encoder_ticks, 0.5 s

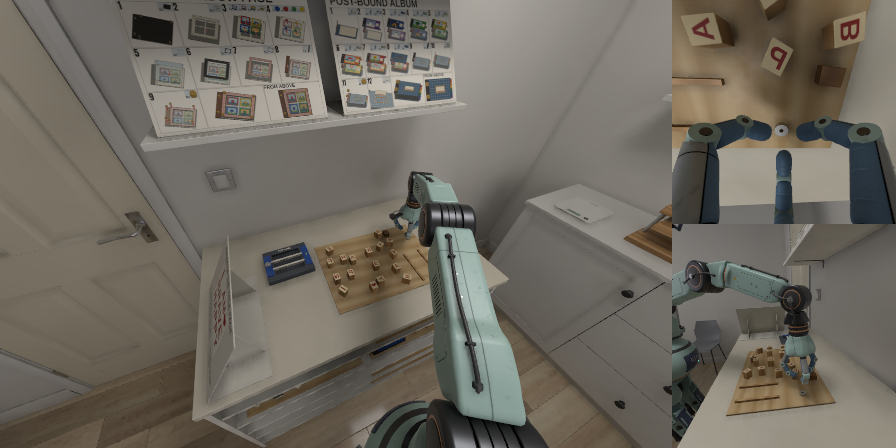R joints 32 68 38 3 68 -2, 593 -383 57, 3 -2 -100, 85 -52 4, 30, tips 0 -23 133, 20 12 132, -20 11 132. Torso joints 311. Base. Camera 47 177 722, 70 -29 -65, -39 -92 0
2417,2816,2483,2080,2818,2025,30,0,-23,133,20,12,132,-20,11,132,311,0,0,2048

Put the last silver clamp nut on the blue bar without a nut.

2434,2854,2426,2084,2833,2058,30,0,-24,133,20,12,133,-21,12,133,311,0,0,2048
